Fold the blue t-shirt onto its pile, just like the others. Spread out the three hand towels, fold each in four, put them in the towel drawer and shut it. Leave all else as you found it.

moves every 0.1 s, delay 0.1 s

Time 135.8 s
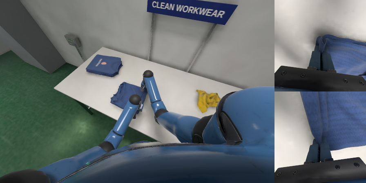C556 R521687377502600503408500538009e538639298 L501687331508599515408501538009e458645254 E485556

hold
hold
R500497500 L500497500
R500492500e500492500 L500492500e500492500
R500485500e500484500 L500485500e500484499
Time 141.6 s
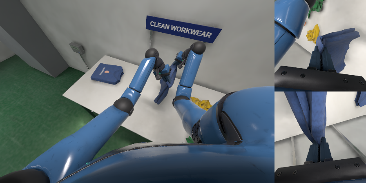C556 R577624400485587547410468530009e567625315 L557624354560579484428561533008e483603298 E485556

R528493505500501497500 L530494504501499495500
R520495503501500497500 L521495502501500495500
R513497501501500497500 L513497501500500496500
R506497500 L506499501
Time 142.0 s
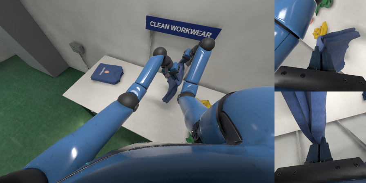C556 R589621402489587548409472531009e572621317 L570621356565574484432566532008e489594300 E485556

R501498500
L500499499
hold
L500499499500500499500
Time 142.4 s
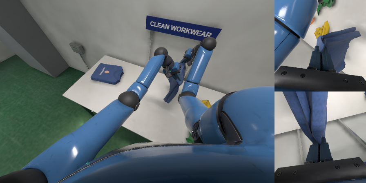C556 R591621403491587548409474531009e573621318 L571621357566573485433567532008e490593300 E485556

hold
hold
hold
hold
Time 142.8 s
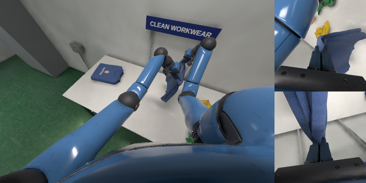C556 R591621403491587548409474531009e573621318 L571621357567573485433568532008e489593300 E485556

hold
hold
hold
hold
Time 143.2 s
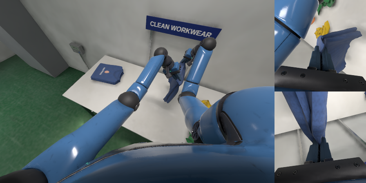C556 R591621403491587548409474531009e573621318 L571621357567573485434568532008e489593300 E485556

hold
hold
hold
hold
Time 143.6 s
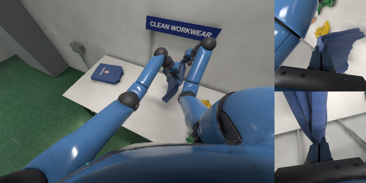C556 R591621403491587548409474531009e573621318 L571621357567573485433568532008e489593300 E485556

hold
hold
hold
hold
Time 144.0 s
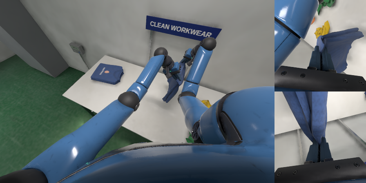C556 R591621403491587548409474531009e573621318 L571621357567573485433568532008e489593300 E485556

hold
hold
B502501500
B504504501
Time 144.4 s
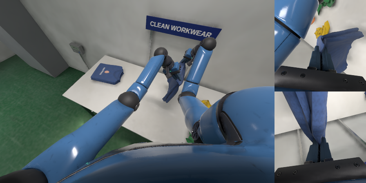C556 R591621403491587548409474531009e573621318 L571621357567573485433568532008e489593300 E485556

B506506501
B509508502
B512510503
L498500501 B514513503
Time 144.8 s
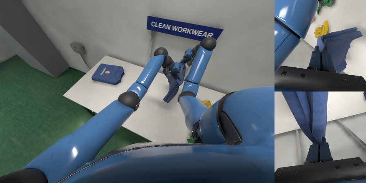C556 R591621403491587548409473531009e572621318 L571621357567573485433567532008e489593300 E485556

B516515503
B518517503
B520518504
B523520505
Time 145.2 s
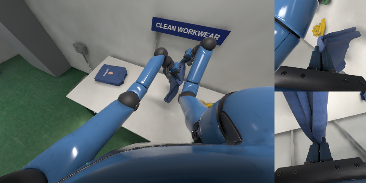C556 R591621403491587548409474531009e573621318 L571621357567573485433568532008e489593300 E485556

B525522505
B526524505
B527525505
B529527506
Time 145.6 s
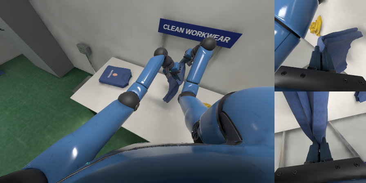C556 R591621403491587548409474531009e573621318 L571621357567573485433567532008e489593300 E485556

B530528506
B531528506
B532529506
B533530507
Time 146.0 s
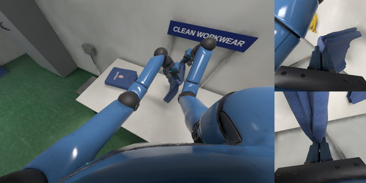C556 R591621403491587548409474531009e573621318 L572621357567573485434568532008e489593300 E485556

B534531507
B534531507
B534531507
B534531507
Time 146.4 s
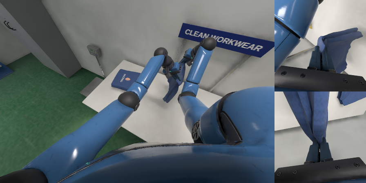C556 R591621403491587548409474531009e570621319 L571621357567573485433568532008e487593301 E485556

B534531506
B533530506
B533530507
B532529507
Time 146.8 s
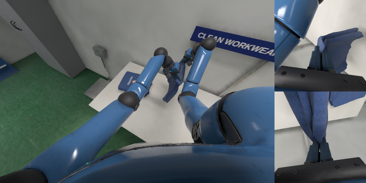C556 R591621403491587548409474531009e573621318 L572621357567573485434568532008e489593300 E485556

B531528506
B530527506
B529526506
B527525505
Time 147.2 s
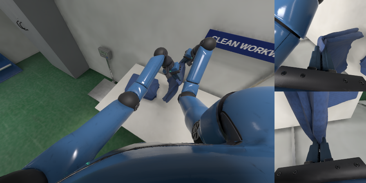C556 R591621403491587548409474531009e573621318 L572621357567573485434568532008e490593300 E485556

B525523505
B524521505
B522520504
B520518504
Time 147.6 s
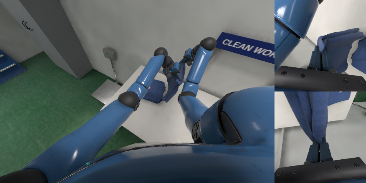C556 R591621403491587548409474531009e573621318 L572621357567573485434568532008e490593300 E485556

B517516504
B515514503
B513512502
B511510502
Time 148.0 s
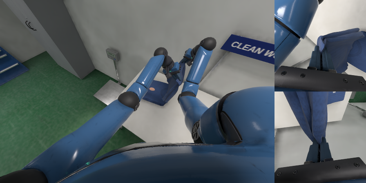C556 R591621403491587548409474531009e573621317 L572621357567573485434568532008e490593299 E485556

B508507502
B506505501
hold
hold
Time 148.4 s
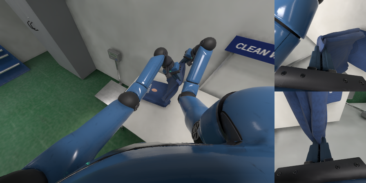C556 R591621403491587548409474531009e573621318 L572621357567573485434568532008e490593300 E485556

hold
hold
hold
hold
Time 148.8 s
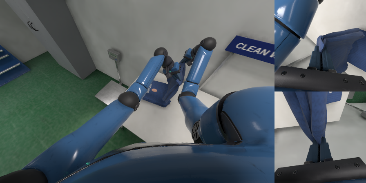C556 R591621403491587548409474531009e573621318 L571621357567573485434568532008e489593300 E485556

hold
hold
hold
E492495
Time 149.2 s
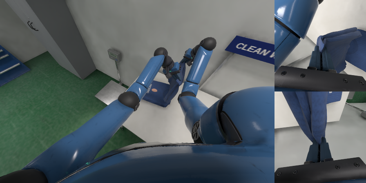C556 R591621403491587548409474531009e573621318 L572621357567573485434568532008e490593300 E485556

E478487
E469482
E474485
hold
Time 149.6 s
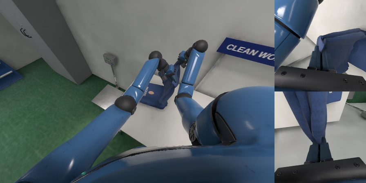C554 R582622407489587547407474526009e568621321 L565622360567573488432568528008e486594299 E482554

hold
hold
hold
hold
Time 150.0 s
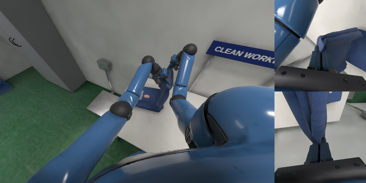C552 R569622411485587546406474520009e562622325 L556622363568573493430568524008e481595297 E478552

hold
hold
hold
hold
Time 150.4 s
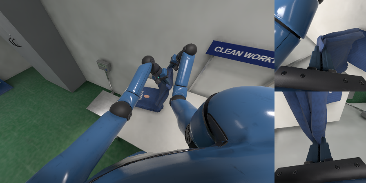C552 R569622411485587546406474520009e562622325 L555622363568573493430568523008e481595297 E478552

hold
hold
hold
hold
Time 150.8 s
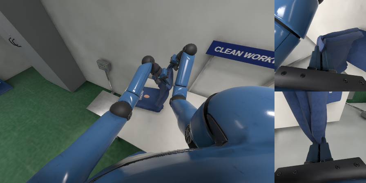C552 R569622411485587546406474520009e562622325 L555622363568573493430568523008e481595297 E478552

R501500499500500501500 L502500499501500499500
R504500499500499503500 L504500499502500498500
R507501499500499504500 L507501499501500497500
R510502499500500504500 L509502500501499497500
R512503500500500503500 L511503500502499497500
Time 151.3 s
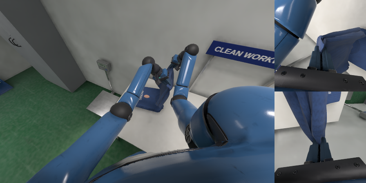C552 R571623411482587546406470519009e564622325 L557623363570571494432569525008e481596296 E478552

R514503500500499503500 L512504499502500498500
R514504499499499503500 L513504499502500498500
R514505499499500503500 L513504499502499497500
R512505500500500503500 L511505499502499497500
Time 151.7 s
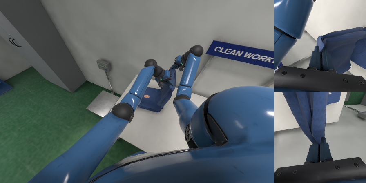C552 R576624411478587545408467519009e567621324 L562624363572570496434570526008e483596295 E478552

R510505499500499504500 L509505499502500497500
R507505499500499504500 L507505499502500497500
R504506500500500503500 L504506500
R500507500499500501500 L499507501501500499500
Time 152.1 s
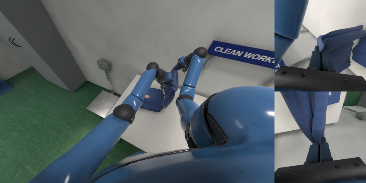C552 R581627411473586544410462519009e571620323 L567627363575566499436572528008e484597294 E478552

R495508501498499501500 L495508501501500501500
R491510502498499500500 L492510502500500502500
R489511503498500500500 L490511503500500502500
R489511503497500500500 L489511503501499503500
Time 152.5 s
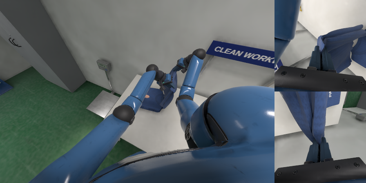C552 R580631412471586541410461519009e570621324 L565632364574567500435571529008e484598294 E478552

R489511502495499500500 L488511502501499505500
R488510503495499500500 L488511502501500506500
R488510503495499499500 L488511503501500506500
R487511503495499499500 L487511504501499505500
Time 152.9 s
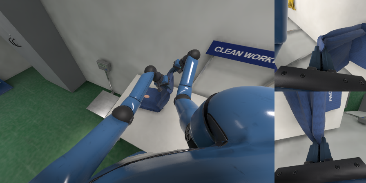C552 R576636413471589536410462521009e567620325 L561636365570571501431567529008e483599294 E478552

R486512504495499500500 L486511504501499505500
R485512504495499500500 L485512503501499505500
R485512504496499499500 L485513503502499506500
R485514504496500498500 L485514504502499506500
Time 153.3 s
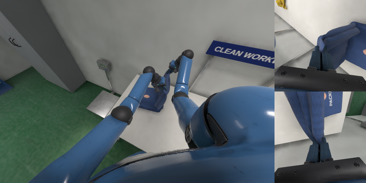C552 R570642415472592528409465523009e564618328 L555641367564577503426560529008e481600294 E478552

R484515504497500497500 L484515504502499507500
R482517505498500497500 L482518505502499507500
R480519506497500497500 L481519505503499507500
R479520506497500497500 L479521506503499507500
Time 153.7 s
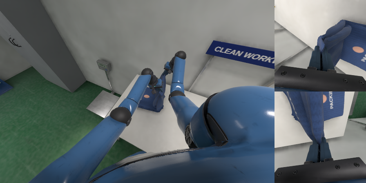C552 R562649417476594522408470525009e559618330 L547649369555583507419551530008e480602294 E478552

R478521506498500497500 L479522506502499507500
R478521506498500497500 L479521505502499507500
R479520506497500497500 L480520505503499507500
R481518505497500497500 L481519505503499507500
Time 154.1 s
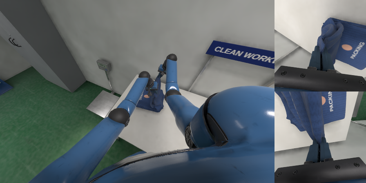C552 R552659420480596518406476526009e554617331 L538659372546588511414541530008e478605293 E478552

R483516504497500497500 L482517504502499507500
R485515503497500497500 L485515504502499507500
R488512503498500497500 L487513504503499507500
R491508502498500497500 L491508502503499507500
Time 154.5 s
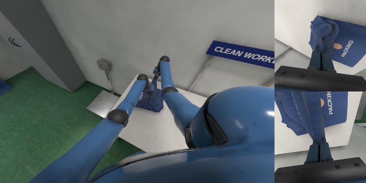C552 R544667422485598513406482527009e549613335 L530667374537592514410531531008e476606293 E478552

R495504501497500497500 L494505501503499506500
R498501500 L497502501502499504500
R500500499500499499500
L500499499500500501500
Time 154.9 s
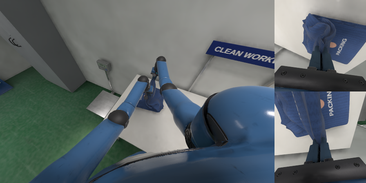C552 R542670423488599509405486528009e546609338 L527670375529594518407523530008e477607292 E478552

L500499499
hold
hold
hold
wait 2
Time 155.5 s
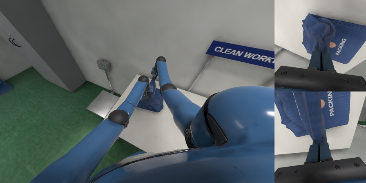C552 R542670423489599510405487527009e546609337 L527670375529594518407522530008e477606292 E478552

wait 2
R500499500
Re500503502 Le500505500
Re500507501 L500499500e500510499
Re500511501 Le500513499
Re500512501 Le500514500
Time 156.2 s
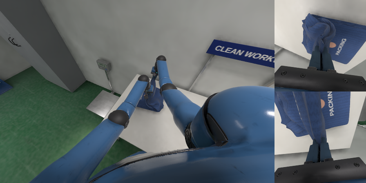C552 R542667423489599510405487527009e546609337 L527667375529594519407522530008e477606292 E478552

Re500513501 Le500516500
R500498500e500514502 Le500517500
Re500515503 Le500518500
Re500515503 Le500518501
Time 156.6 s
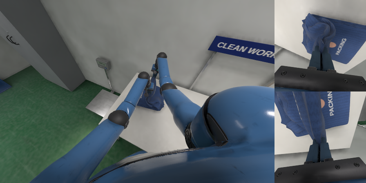C552 R542660423489599510405487527009e546608338 L527660375529594518407522530008e477606292 E478552

R500500499499500500500e500515503 Le501517501
Re500515503 Le501517502
Re500516503 Le501517502
Re500515503 Le501516502
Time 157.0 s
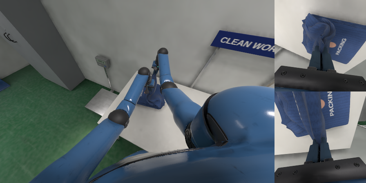C552 R542652423489599509405487527009e546607339 L527653375529594518407522530008e477606292 E478552

Re499514503 Le501515502
Re499514504 Le501515503
Re499513503 Le501513503
Re500510503 Le501511502
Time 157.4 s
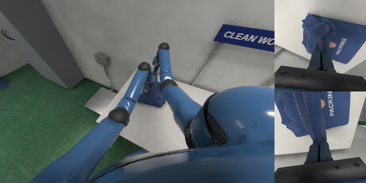C552 R542642423489599509405487527009e546604340 L527642375529594518407522530008e478603293 E478552

Re500508502 Le501508502
Re500507502 Le501507501
R500500500 L500500499
Re499503501 Le500503500
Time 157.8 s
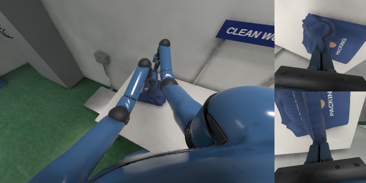C552 R542637423489599509405487527009e546602341 L527637375529594518407522530008e478602294 E478552

hold
hold
hold
hold
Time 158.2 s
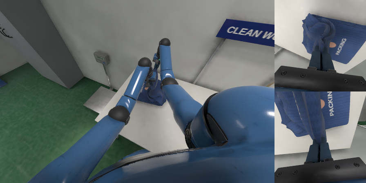C552 R542636423489599509405487527009e546602342 L527636375529594518407522530008e478602295 E478552

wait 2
R498501500501501499500 L497501500500500502500
R495501501 L495501501500500503500
R492501503501500498500 L492501502500499503500
R489501504502500498500 L488501502500499503500
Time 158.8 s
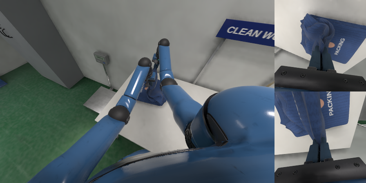C552 R540636424490599510405487528009e545603341 L526636376526595518407520530008e478601295 E478552

R486502505 L485502503500500504500
R484503505502500499500 L484503503500500504500
R484503505502500498500 L483503503500500504500
R483503505 L483503504500499503500
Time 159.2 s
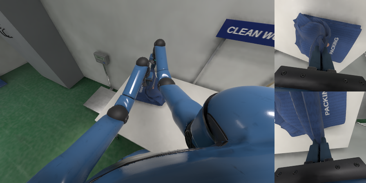C552 R534638426492599513405489528009e542602342 L520638377521596518406515530008e477601295 E478552

R484503506502500499500 L483503504500499503500
R485505505502500499500 L484505503500500504500
R486507504503500499500 L485507503
R487509504503500500500 L486509503500500502500
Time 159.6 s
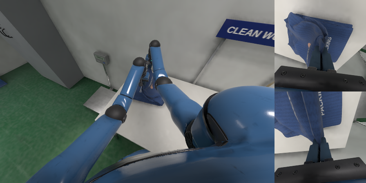C552 R527640428494599515404490528009e538601342 L512640379517597518405511529008e474602296 E478552

R486513504503500500500 L485513503
R485516505503500500500 L485516503500500502500
R485518505504500500500 L484519503
R485518504504500500500 L485519504500500501500
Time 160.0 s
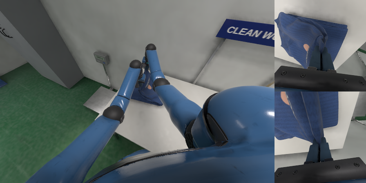C552 R521646430494598519404489527009e535602341 L506646381515597518405509529008e471604296 E478552

R487518503504500500500 L487517503499500502500
R490516503503500500500 L489515502
R493511503503500500500 L492511502
R495506502504500500500 L495507501500499501500
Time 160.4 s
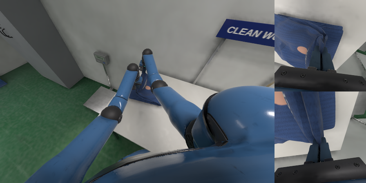C552 R515654432494597524405487527009e532604339 L500654382513598517405508529008e469605297 E478552

R498503501 L497503500
L499500499500500501500
hold
hold
